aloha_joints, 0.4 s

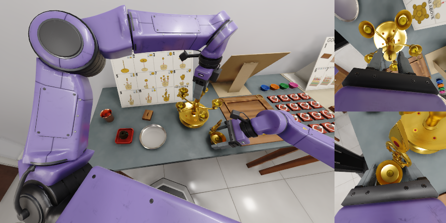R joints 105 68 72 125 107 66 -73, 393 -112 32, -10 64 -76, 99 16 0, 75. L joints 136 8 60 77 108 102 94, 496 2 183, 0 0 -100, 95 -31 0, 43. Torso joints 609. Base. Head 18 52. Camera 121 23 498, 59 19 -79, 31 -95 0
[2.373, 0.139, 1.042, 1.347, 1.882, 1.772, 1.648, 0.46, 1.831, 1.179, 1.252, 2.173, 1.860, 1.149, -1.276, 0.80, 0.609, 0.000, 0.000, 0.000, 0.312, 0.905]

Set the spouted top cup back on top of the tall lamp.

[2.406, 0.119, 0.996, 1.349, 1.943, 1.741, 2.403, 0.46, 1.831, 1.180, 1.252, 2.173, 1.860, 1.148, -1.277, 0.69, 0.608, 0.000, 0.000, 0.000, 0.314, 0.902]
